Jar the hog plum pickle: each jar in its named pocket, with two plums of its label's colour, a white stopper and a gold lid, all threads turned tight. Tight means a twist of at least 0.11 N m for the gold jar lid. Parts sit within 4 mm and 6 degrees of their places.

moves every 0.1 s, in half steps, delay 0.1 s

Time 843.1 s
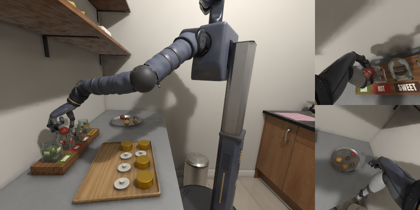C513 R493526511500600500423500564096t515488623i521606624m504606625r487607622l472604602e548448561 L393570403500600500594500533034t516479624i524430626m506430625r490457556l478458551e488509374

Lt499500500i500500501m500500501
Lt500501500i500498500m500498500
L500496502t500502500i500497500m500497500
L502478509t500503500i500496500m500496500
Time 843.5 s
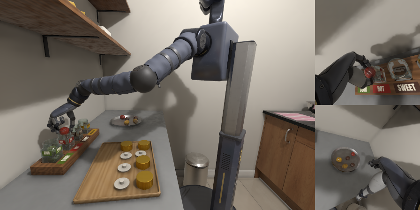C513 R493526511500600500423500564096t515488623i521606624m504606625r487607622l472604602e548448561 L393569404500600500594500533038t515481624i524428626m506428625r490457556l478458551e487509375

L505456524t500507500i500491500m500492500r500501502l500501501
L515458554500510500500m500492501r500502506l501502504
L524474587500518500500t500504500m500494500r500501504l501501503e492500510
L529488602500524500500r500503504l501502505
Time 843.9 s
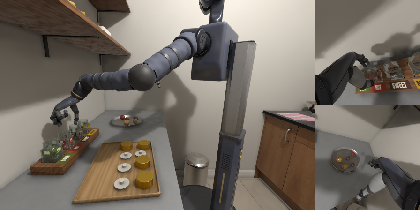C513 R493526511500600500423500564096t515488623i521606624m504606625r487607622l472604602e548448561 L396562415500600500596500527052t515487625i524419626m506420625r490458560l478460554e486507375

L527496604500526500500r500502504l500500503
L527502604500526498500l500500503
L527504604500526498500l500500502
L529504602500526500500r500500502
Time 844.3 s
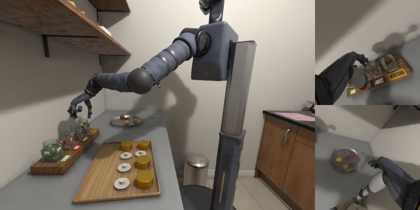C513 R493526511500600500423500564096t515488623i521606624m504606625r487607622l472604602e548448561 L401562437500600500600500508053t515487625i524419626m506419625r490460564l478460558e484512382

L529506602502526500500
L529508602502526500500r500499501l501500501
L528510604500526500500r500499501
L528510604500526500500
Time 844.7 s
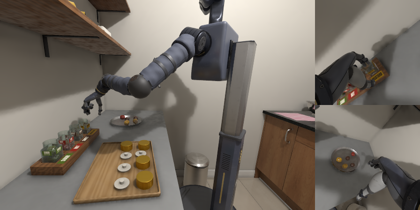C513 R493526511500600500423500564096t515488623i521606624m504606625r487607622l472604602e548448561 L408564459500600500599500488053t515487625i524419626m506419625r490460566l479460559e482518393

L527512602500526500500
L527514602502526500500l500501501
L527514602502526500500e489512559
L527514602500526500500
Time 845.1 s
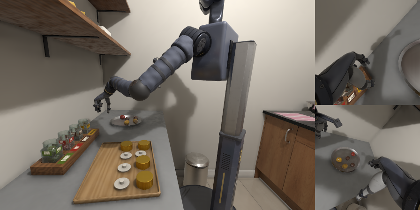C513 R493526511500600500423500564096t515488623i521606624m504606625r487607622l472604602e548448561 L414567482500600500595500469053t515487625i524419626m506419625r490460566l479461560e480522406

L527516602500526500500
L529520601500526500500
L527520600502526500500
L527522600502526500500
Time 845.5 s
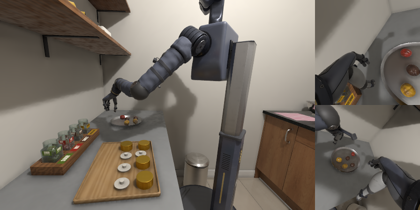C513 R493526511500600500423500564096t515488623i521606624m504606625r487607622l472604602e548448561 L419571504500600500587500451053t515487625i524419626m506419625r490460566l479461560e480524421

L527524600502526500500
L528528598500524500500
L527532594500520500500
L523536583500512500500
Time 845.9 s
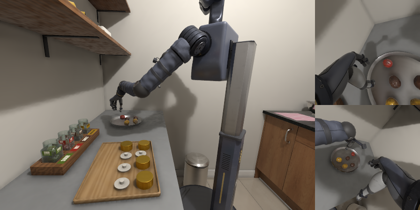C513 R493526511500600500423500564096t515488623i521606624m504606625r487607622l472604602e548448561 L425577525500600500577499436053t515487625i524419626m506419625r490460566l479461560e481524438

L518536567
L513536546
L509532526
L504522509
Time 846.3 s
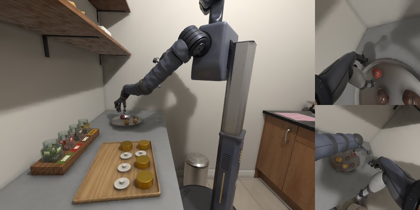C513 R493526511500600500423500564096t515488623i521606624m504606625r487607622l472604602e548448561 L428585536501600499576499435053t515487625i524419626m506419625r490460566l479461560e484522451

hold
hold
L500498500
hold
hold
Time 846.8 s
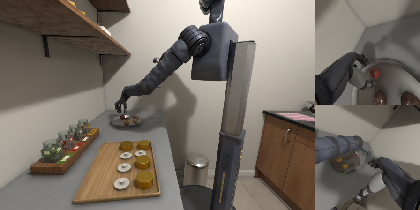C513 R493526511500600500423500564096t515488623i521606624m504606625r487607622l472604602e548448561 L428586536500600500576499435053t515487625i524419626m506419625r490460566l479461560e485522451

L502506502
L502512502502500500500
L502510500
hold
hold
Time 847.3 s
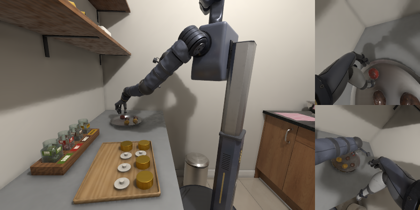C513 R493526511500600500423500564096t515488623i521606624m504606625r487607622l472604602e548448561 L428588536500600500576500435053t515487625i524419626m506419625r490460566l479461560e485523452

hold
L500520502t500495500i500505499m500505500
L500538502
L500534502t500495500i500505500
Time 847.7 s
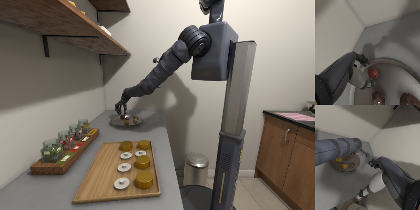C513 R493526511500600500423500564096t515488623i521606624m504606625r487607622l472604602e548448561 L428592537500600500576500435046t515484625i524423625m506423625r490460566l479461560e486523454

L500520500t500496500i500505500m500504500
L500508500500500502500t500496500m500504500
Lt500496500i500505500m500504500
Lt499500500i500505500m500501500
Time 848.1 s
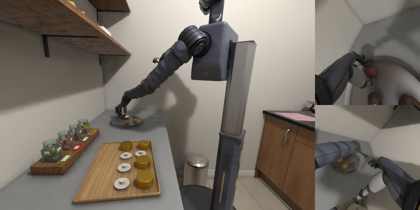C513 R493526511500600500423500564096t515488623i521606624m504606625r487607622l472604602e548448561 L428594537500600500576500435039t515481625i524427625m506426625r490460566l479461560e487522455

Lm500499500
Lt500499500i500501500m501500500
Lt501492499i500501500m500503500r500500499l500500499
Lt502487498i499503499m500505499r500500497l501500497
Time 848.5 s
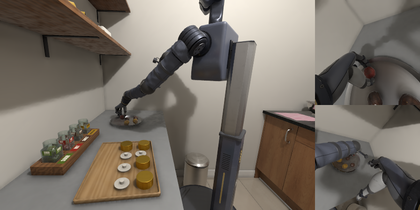C513 R493526511500600500423500564096t515488623i521606624m504606625r487607622l472604602e548448561 L428594537499600500576500435038t515481625i524430626m506426625r490460566l478461560e487522455

Lt501489498
L500496500t501489498i499506499m500506498r500500497l501499497
L500476500t500490498r500500497l501499497
L500450498
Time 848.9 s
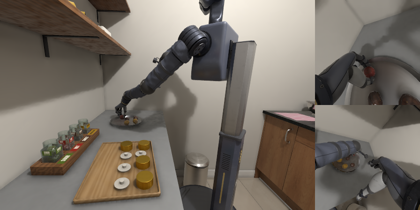C513 R493526511500600500423500564096t515488623i521606624m504606625r487607622l472604602e548448561 L428592537499600500576500435034t516478624i523430625m506427625r490460562l479460556e487523454

L496428483500496500500r500500497l500500498e477500454
L492418461500490498500t500490498r500500497l500500498
L485422437500486498500t500489498i500506499m500506499l500500498
L479434420500484500500t500488498r500499497l500499498
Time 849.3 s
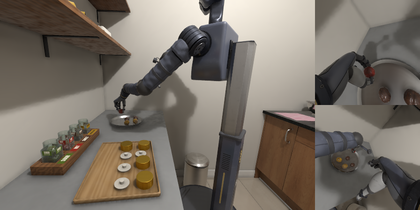C513 R493526511500600500423500564096t515488623i521606624m504606625r487607622l472604602e548448561 L426576529500600500580501440034t515478624i524431626m506428625r490460559l479460553e482523442

L475448409498482500500i499507498m500507498
L474458404498480498500t501487497i499506498l500499499
L475464400500482498500r500499499l500499499
L473470398500482500500
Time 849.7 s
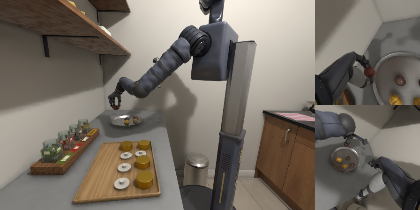C513 R493526511500600500423500564096t515488623i521606624m504606625r487607622l472604602e548448561 L421566509500600500587500451033t515478624i524431625m506428625r490459557l478459552e479524425

L473476398500482500500e493488421
L473480398500482498500r499499499
L472482396498482500500
L472484396498482500500
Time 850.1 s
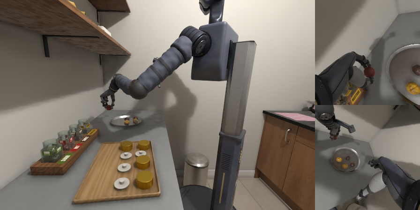C513 R493526511500600500423500564096t515488623i521606624m504606625r487607622l472604602e548448561 L416562489500600501593500462033t515478624i524431625m506428625r490458556l478459551e479522412

L473486396500482500500
L473490396500482498500
L472492396500482500500
L472494396500480500500
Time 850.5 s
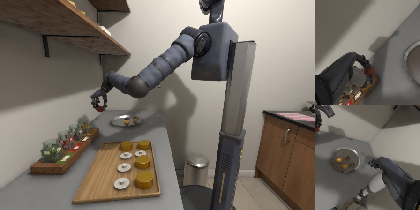C513 R493526511500600500423500564096t515488623i521606624m504606625r487607622l472604602e548448561 L409559464500600500597500477033t515478624i524431625m506428625r490458556l478459551e481517393

L473496396498480500500
L473496396498482500500e511464441
L472498396500482500500e510462443
L472500396500482500500
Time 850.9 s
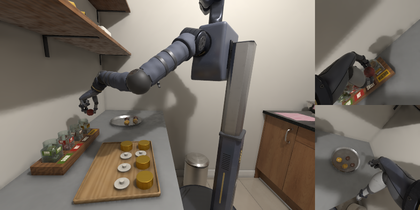C513 R493526511500600500423500564096t515488623i521606624m504606625r487607622l472604602e548448561 L403559441500600500600500491033t515478624i524431625m506428625r490458556l478459551e483509380

L473504396498482500500
L473506396498482500500
L473512396500484500500
L473516400500486500500
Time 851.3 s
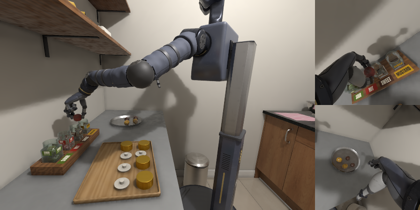C513 R493526511500600500423500564096t515488623i521606624m504606625r487607622l472604602e548448561 L397560419500600500600500504033t515478624i524431625m506428625r490458556l478459551e486503371

L476522413
L482528431500496502500
L490538459
L497538487
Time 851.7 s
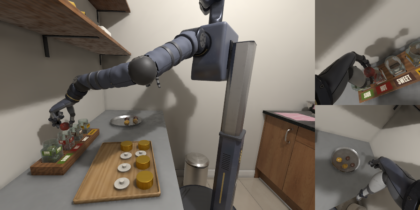C513 R493526511500600500423500564096t515488623i521606624m504606625r487607622l472604602e548448561 L393567403500600500600500508033t515478624i524431625m506428625r490458556l478459551e488502369

L500524500
L502508502498500500500
hold
L502502500
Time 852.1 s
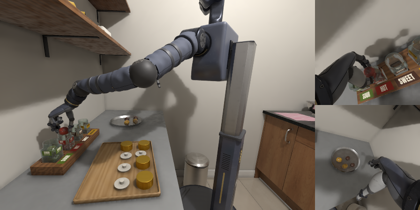C513 R493526511500600500423500564096t515488623i521606624m504606625r487607622l472604602e548448561 L393569404500600500600500508033t515477624i524431625m506428625r490458556l478459551e488504370

R503500503 Lt500491498i499504499m500505498
R518500522 Lt500497500i500502500m500502500
R533502544 L502502502t500501500i500499500m500499500
R550504564e556492555 L502502502t500502500i500498500m500498500
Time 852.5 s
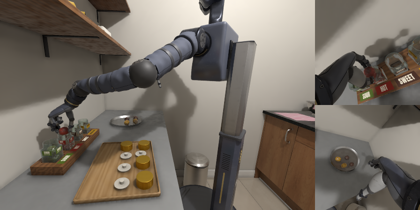C513 R497526515500600500423500564096t515488623i521606624m504606625r487607622l472604602e552448566 L392570403500600500600500508034t516479624i524431625m506428625r490458556l478459551e488504370

R561506577e571488560 L503498503t500503500i500497500m500496500
R564506581e583490563 L506476510t500504500i500496500m500495500
R565506580 L511456523t500507500i500491500m500492500r500500503l500501502
R567506580 L525458553500502500500i500492500m500495500r500501504l501502505
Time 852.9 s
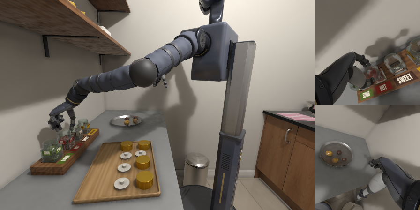C513 R510527532500600500423500564096t515488623i521606624m504606625r487607622l472604602e570447579 L394565406500600500600500508044t516483624i524426625m506422625r490458557l478459551e488502369

R566508582e604502551 L541476583500504500500i500494500r500502507l500501504
R566510584e611502545 L551488597500504500500
R564510581e613506535 L550496599500504500500r500500504l500500502
R565512580e621514528 L550502599502504500500r500500502
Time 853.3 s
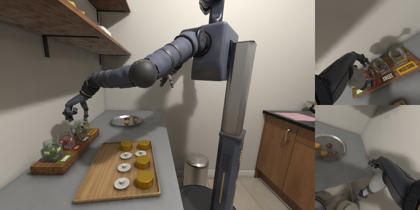C513 R524529550500600500423500564096t515488623i521606624m504606625r487607622l472604602e593448589 L404562425500600499600500505052t515487624i524420625m506420625r490460563l478460556e488506372

R563512579500500500500e634538523 L548504598502504500500r500500502
R563514579e644554515 L551504597500506498500r500500502l501500502
R564516581e638554497 L550504599
R564518581e631550483 L550508599500504500500
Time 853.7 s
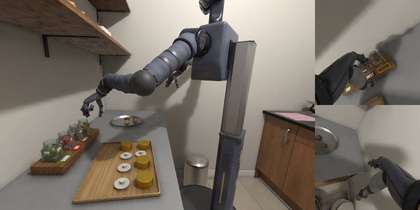C513 R538532567500600500423500563096t515488623i521606624m504606625r487607622l472604602e623457591 L414563446500600500600500502052t516487624i524420625m506420625r490460566l478460558e487515381

R565520580 L550510599500504500500l500500501
R563520579 L549512597500506500500t499500500e499536563
R561524577 L549512597l500501501e500532567
R558532572e576528463 L549514597500504500500
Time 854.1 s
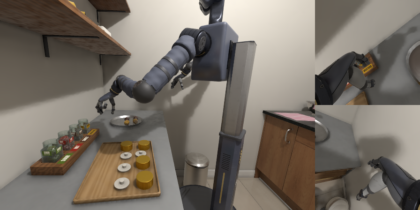C513 R551537584500600500423500563096t515488623i521606624m504606625r487607622l472604602e646464585 L425565467500600500600500498052t515487624i524420625m506420625r490459566l478460559e487523395

R552538564e558524470 L549516597500506500500
R536542549e531514480 L549516597
R524540532 L549516597500504500500
R512528513 L549520597500504498500
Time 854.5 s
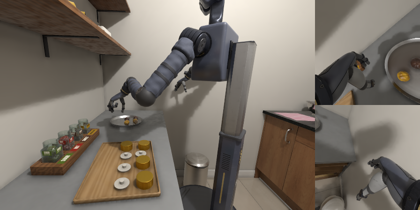C513 R560546595500600500423500563096t515488623i521606624m504606625r487607622l472604602e655468580 L436568489500600499600500495052t515487624i524420625m506420625r490459566l478461560e488531411

L547522596500504500500
R500500500 L549524595502504500500e518510578
L549524595502506500500e518506578
L548528592e522506578
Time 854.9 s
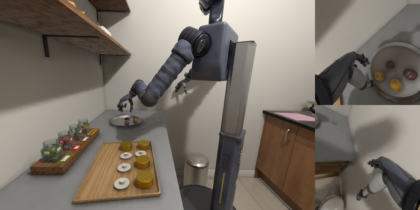C513 R560547595500600500423500564096t515488623i521606624m504606625r487607622l472604602e654467580 L446573509500600500600500492052t515487624i524420625m506420625r490459566l478461560e491534429

L546534590500504500500e524506579
L540534580
L533536564
L523538544
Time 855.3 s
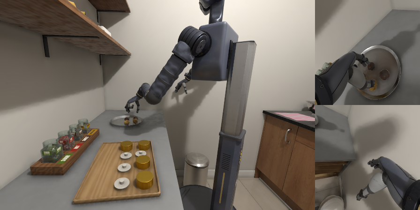C513 R560547596500600500423500564096t515488623i521606624m504606625r487607622l472604602e654467580 L455581527500600500600500490052t515487624i524420625m506420625r490459566l478461560e497534444

L515534526
L506520511
hold
L500500500
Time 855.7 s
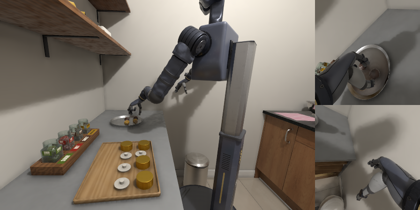C513 R560547595500600500423500564096t515488623i521606624m504606625r487607622l472604602e654467580 L457586530500600500600500490052t515487624i524420625m506420625r490459566l478461560e499535448

L500500498
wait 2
L500506500
L500512500
L500510498
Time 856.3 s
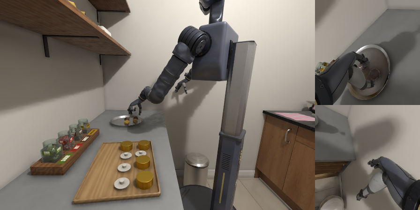C513 R560547595500600500423500564096t515488623i521606624m504606625r487607622l472604602e654467580 L457587530500600500600500490052t515487624i524420625m506420625r490459566l478461560e499535448

hold
hold
hold
L500520500t500495500i500505500m500505500
